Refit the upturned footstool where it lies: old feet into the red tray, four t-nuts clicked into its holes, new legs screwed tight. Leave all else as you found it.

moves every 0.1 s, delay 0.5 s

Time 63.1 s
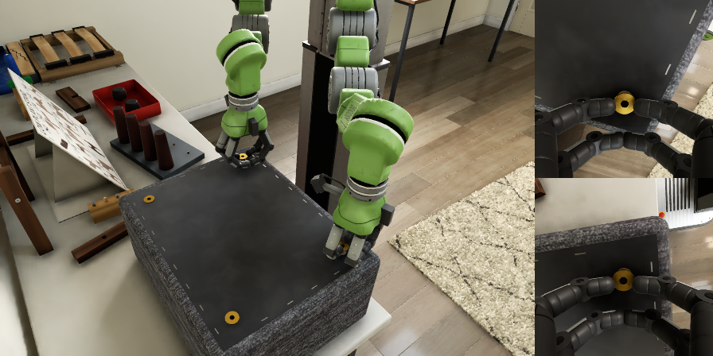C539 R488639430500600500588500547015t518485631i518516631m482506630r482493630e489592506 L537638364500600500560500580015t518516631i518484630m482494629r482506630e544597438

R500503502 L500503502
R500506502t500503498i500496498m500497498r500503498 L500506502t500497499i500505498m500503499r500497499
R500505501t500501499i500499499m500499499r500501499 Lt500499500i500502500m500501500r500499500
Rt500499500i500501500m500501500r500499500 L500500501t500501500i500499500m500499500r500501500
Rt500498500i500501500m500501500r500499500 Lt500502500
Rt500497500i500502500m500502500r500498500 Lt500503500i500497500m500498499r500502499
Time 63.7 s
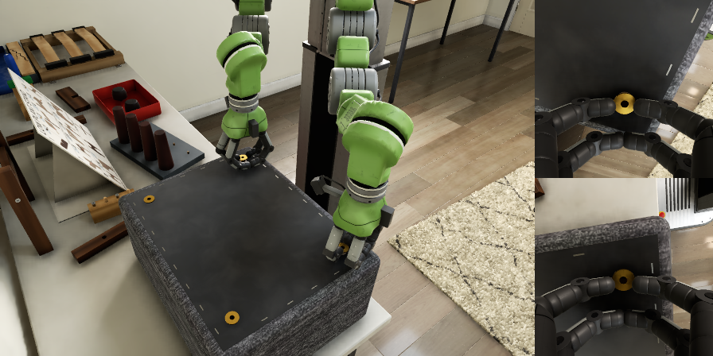C539 R488639430500600500589500547015t518485631i518516631m482506630r482493630e489593506 L537639364500600500560500580015t518516631i518484630m482494629r482506630e544598439

R500500502t500497500i500503500m500503500r500497500 Lt500503500i500497500m500497500r500503500
Rt500495500i500507500m500507500r500493500 Lt500505500i500494500m500491500r500509500
Rt500495500i500508500m500513500r500488500 Li500494500m500488501r500512501
Ri500505500 Lt500502500i500497500
Rt500499500 Li500501500
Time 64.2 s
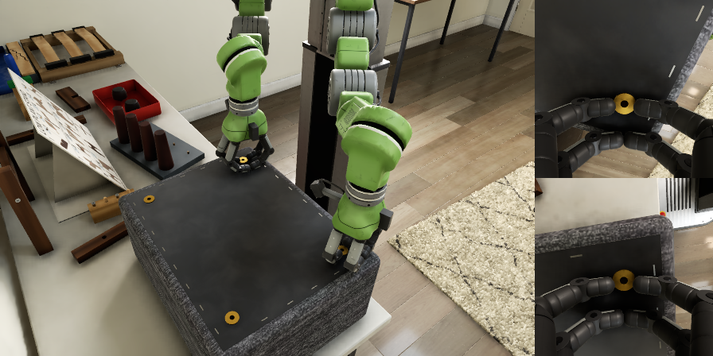C539 R488641430500600500589500547017t518483631i518517631m482507630r482492630e489593506 L537641364500600500560500580017t518517631i518484631m482493630r482507630e544599439

Lt500499500i500501500m500497500r500503500
Rt500501500 Li500501500
R500498501499500500500t500501500
R500495502496500498500 L500495502498500497500
R500493502494500497500i500499500 L500492502496500494500
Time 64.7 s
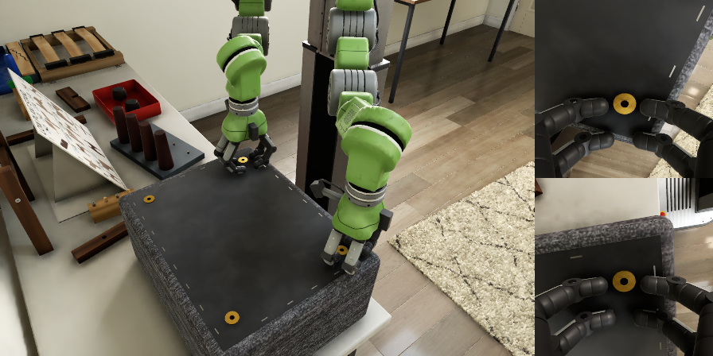C539 R488641430500600500588500547031t518477630i518524631m482519630r482481630e489593506 L537641364500600500560500580029t518522631i518477631m482481630r482519631e544599439

R500494502495500498500i500498500 L500493502496500495500
R499496502498500499500i500497500
hold
Rt500503500i500498500m500498500r500502500 Lt500497500i500503500m500503500r500497500
Rt500505500i500495500m500496500r500505500 Lt500495500i500505500m500505500r500495500
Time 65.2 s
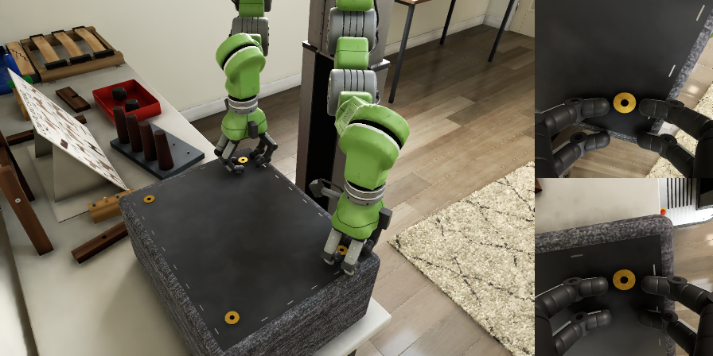C539 R488640430502600496588500547030t518478630i518524630m482521630r482479630e489595508 L537640364504600497560500580026t518521631i518479631m482479630r482521631e543599440

Lt500495500i500505500r500495500
Rt500503500i500495500m500496500r500505500 Li500505500m500505500r500495500
Rt500503500i500495500m500496500r500505500 Lt500497500i500505500m500505500r500495500
Ri500495500m500496500r500505500 Li500505500m500505500r500495500
Rt500503500i500495500m500496500r500505500 Lt500497500i500505500m500505500r500495500
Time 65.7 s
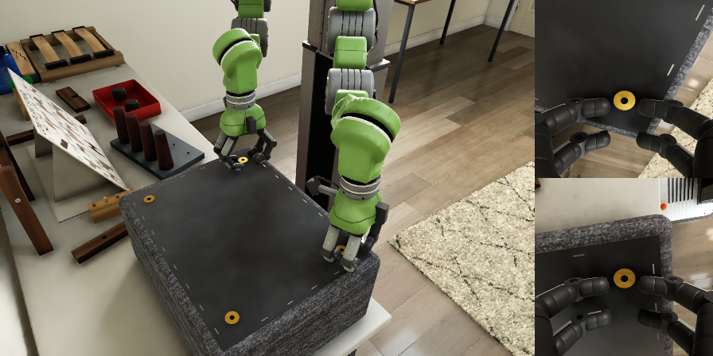C539 R488639430503600494588500547023t518481630i518520630m482519630r482481630e489595509 L537639364505600496560500580021t518518631i518481631m482481630r482519631e542599440

Rt500503500i500495500m500496500r500505500 Lt500496500i500505500m500505500r500495500
Rt500504500i500495500m500496500r500505500 Lt500496500i500505500m500505500r500495500
Rt500504500i500495500m500496500r500505500 Lt500496500i500505500m500505500r500495500
Rt500504500i500495500m500496500r500505500 Lt500496500i500505500m500505500r500495500
Rt500504500i500496500m500496500 Lt500495500
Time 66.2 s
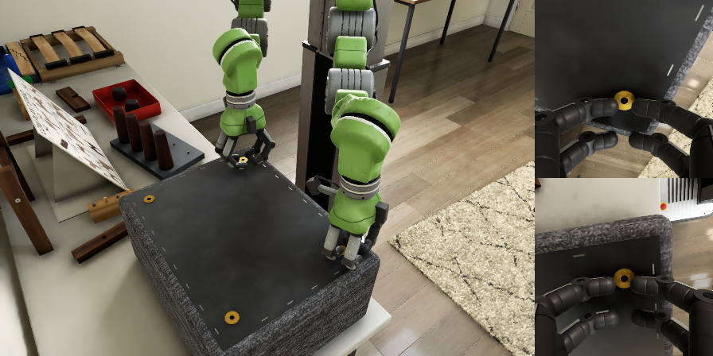C539 R488639430503600494588500547011t518486630i518513630m482514630r482488630e489595509 L537639364505600496560500580009t518514631i518488631m482488631r482512631e542599440

R501500502t500504500m500496500 Lt500500499i500501499m500501499r500499499
R501503501t500500499m500499500 L500502502t500498498i500505497m500505497r500495497
R500506501t500502498i500495497m500496498r500505497 L500505502t500497498
R500507501 L500507501
R500509502t500504498i500493497m500493496r500507496 L500509501t500497499i500505498m500506497r500494497
